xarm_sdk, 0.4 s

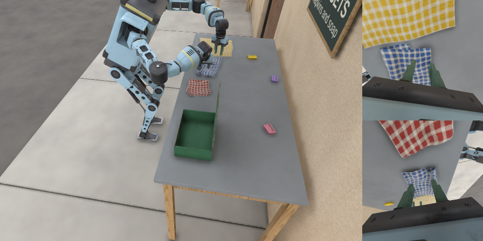R 494 -193 104, 1 51 -86, -100 2 0, 44. L 580 58 68, 0 0 -100, 89 -45 0, 34. Base. Camera 554 -1558 973, -11 69 -71, 99 15 0
right.set_servo_cartesian([494.3, -193.0, 103.5, 179.9, 30.5, -91.3])
right.set_gripper_position(340)
left.set_servo_cartesian([580.3, 57.8, 68.1, -179.9, -0.1, 63.4])
left.set_gripper_position(262)
base.move(0.0, 0.0, 0.0)

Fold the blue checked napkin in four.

right.set_servo_cartesian([494.3, -193.2, 103.2, 179.7, 30.4, -91.3])
left.set_servo_cartesian([582.3, 65.0, 52.1, -179.9, 0.0, 79.6])
base.move(0.0, -0.1, 0.0)
